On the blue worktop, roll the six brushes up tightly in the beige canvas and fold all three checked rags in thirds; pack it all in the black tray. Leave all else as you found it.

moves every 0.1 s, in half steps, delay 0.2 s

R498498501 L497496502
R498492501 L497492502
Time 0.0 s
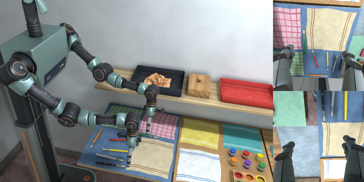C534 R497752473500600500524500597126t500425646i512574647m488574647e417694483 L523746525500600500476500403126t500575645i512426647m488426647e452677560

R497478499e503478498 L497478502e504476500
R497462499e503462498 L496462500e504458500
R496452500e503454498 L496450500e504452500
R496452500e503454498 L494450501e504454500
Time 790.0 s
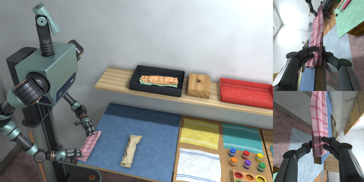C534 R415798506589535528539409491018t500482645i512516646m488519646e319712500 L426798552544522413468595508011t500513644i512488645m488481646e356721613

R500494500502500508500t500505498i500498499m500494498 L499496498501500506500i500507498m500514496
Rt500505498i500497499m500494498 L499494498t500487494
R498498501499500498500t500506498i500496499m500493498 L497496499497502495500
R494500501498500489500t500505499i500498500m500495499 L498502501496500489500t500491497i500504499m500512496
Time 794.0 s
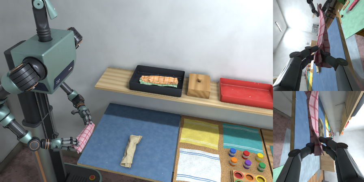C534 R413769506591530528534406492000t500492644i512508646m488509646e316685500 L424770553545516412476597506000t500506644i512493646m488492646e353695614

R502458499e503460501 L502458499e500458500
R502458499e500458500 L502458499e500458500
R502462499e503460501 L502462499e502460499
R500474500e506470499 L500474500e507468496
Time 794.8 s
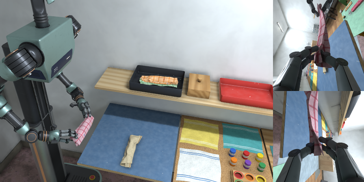C534 R413756506591530528534406492000t500492644i512508646m488509646e317672500 L424756553545516412476597506000t500506644i512493646m488492646e354682614

hold
hold
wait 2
R508490498499498498500 L504492500500498500500
R513482495501498497500 L508484498
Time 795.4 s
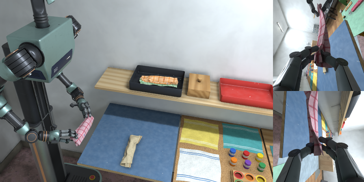C534 R413756506591530528534406492000t500492644i512508646m488509646e317672500 L424756553545516412476597506000t500506644i512493646m488492646e354682614

R513478495501498497500 L509482495499496498500
R515476494501496497500 L510482494
R517476493501496497500 L510480494499496498500
R517476493501496497500 L510478494499496498500
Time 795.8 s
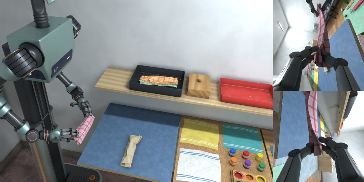C534 R416752505591528530532405493000t500492644i512508646m488509646e316672499 L426753552547516413477597505000t500506644i512493646m488492646e352680613

R517474493501496497500 L512476493500496500500
R518470492500496496500 L512476493500496500500
R523466491501494495500 L513472495499494498500
R523466491502494496500 L515470494499494498500
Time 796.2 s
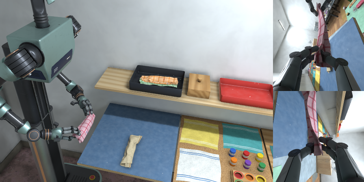C534 R420746503591526532529405493000t500492644i512508646m488509646e316671497 L428748551550515415477597504000t500506644i512493646m488492646e350678612

R526462489502494496500 L516466491501494497500
R526458489500494496500 L516462491501494497500
R529452490500494496500 L517456490501494497500
R529448490501494495500 L517450490501494497500
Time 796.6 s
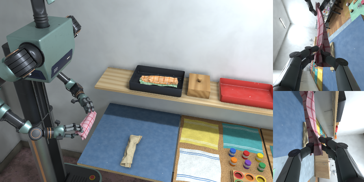C534 R425738502590523537527404494000t500492644i512508646m488509646e315671493 L431741549554514417479598503000t500506644i512493646m488492646e346676611

R531444489501492495500 L518442492501492497500
R531442489500492496500 L514436492501494497500
R529438490500494496500 L514424492502496496500
R530444492499496498500 L516422491502498496500
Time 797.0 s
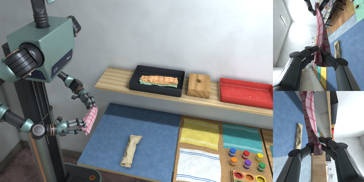C534 R431725500589519542524403495000t500492644i512508646m488509646e314671487 L435728547559514420481598503000t500506644i512493646m488492646e341670607

R541450490497498499500 L531422489501500497500
R556458488497498499500 L550430487
R574470485498498504500 L574450485498500504500
R586480480499500505500 L591470482495500507500
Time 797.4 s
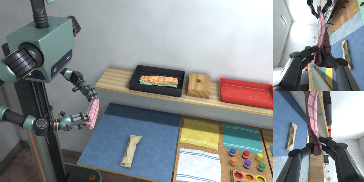C534 R439715497588519544523403497000t500492644i512508646m488509646e316674482 L441712545559514421482598504000t500506644i512493646m488492646e338667603

R592488479500502507500 L601478479493500508500
R593492481501500509500 L601484479493500511500
R593492481499500510500 L597488481492500514500
R589492483499500510500 L590490485493498516500
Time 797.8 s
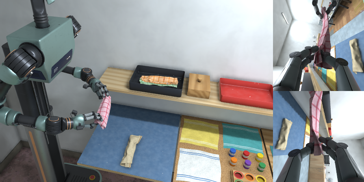C534 R458712493586524544528404498000t500492644i512508646m488509646e330687479 L462707541558514420476597500000t500506644i512493646m488492646e351682602

R586488489495494512500 L580494491494492522500
R579488493493490516500 L565500497496490530500
R563488498494490513500t500505498i500495498 L545502502498490529500
R546488503494488510500i500496498 L528502505500490523500
